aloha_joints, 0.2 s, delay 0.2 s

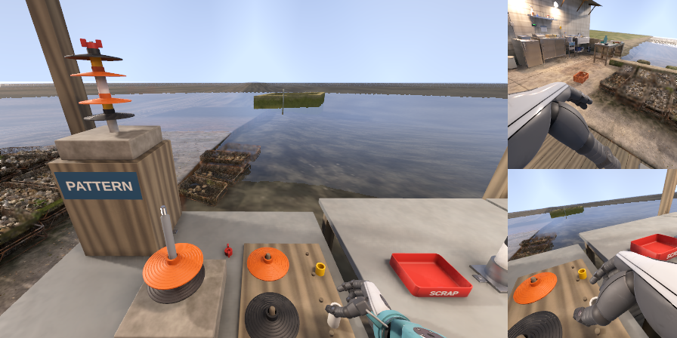R joints 0 65 -23 138 -7 -68 138, 459 -311 123, 62 39 -68, 54 -84 1, 33, tips 15 14 124, 15 80 126, 6 44 74. L joints 8 139 20 138 -87 102 12, 379 423 416, 59 39 -70, 55 -84 0, 96, tips 15 12 123, 21 -106 124, 4 -106 125. Torso joints 246. Base. Head -16 23. Camera 182 -25 605, 89 -25 -39, -27 -96 0
[0.137, 2.423, 0.357, 2.405, -1.512, 1.785, 0.211, 1.00, 0.015, 0.012, 0.123, 0.021, -0.106, 0.124, 0.004, -0.106, 0.125, -0.001, 1.139, -0.400, 2.415, -0.114, -1.194, 2.415, 0.35, 0.015, 0.014, 0.124, 0.015, 0.080, 0.126, 0.006, 0.044, 0.074, 0.246, 0.000, 0.000, 0.000, -0.278, 0.399]

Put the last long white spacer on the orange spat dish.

[0.139, 2.423, 0.358, 2.404, -1.511, 1.786, 0.209, 1.00, 0.015, 0.012, 0.123, 0.021, -0.106, 0.124, 0.004, -0.106, 0.125, -0.257, 1.242, -0.309, 2.329, -0.271, -1.045, 2.642, 0.35, 0.015, 0.013, 0.124, 0.015, 0.080, 0.126, 0.006, 0.044, 0.074, 0.245, 0.000, 0.000, 0.000, -0.276, 0.400]
